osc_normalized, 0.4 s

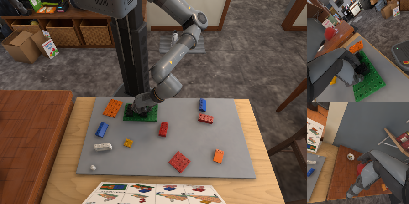R 526 43 476, 0 0 -100, 100 0 0, 96, tips 17 -13 122, 29 106 123, 6 107 125, -18 107 121. L 385 379 42, 2 -2 -100, -39 92 -3, 25, tips 16 -26 123, 25 -68 125, 6 -68 124, -14 -43 56. Base. Camera 767 633 743, -51 -27 -81, -45 89 -2

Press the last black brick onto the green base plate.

[0.000, 0.000, 0.000, 0.000, 0.000, 0.000, -1.00, 0.000, 0.000, 0.000, 0.000, 0.000, 0.000, 0.000, 0.000, 0.000, 0.000, 0.000, 0.000, -0.007, 0.001, -0.016, 0.000, 0.000, 0.000, 0.78, -0.001, 0.007, 0.006, 0.000, -0.009, 0.002, 0.000, 0.000, 0.000, 0.000, 0.000, 0.000, 0.000, 0.000, 0.000]
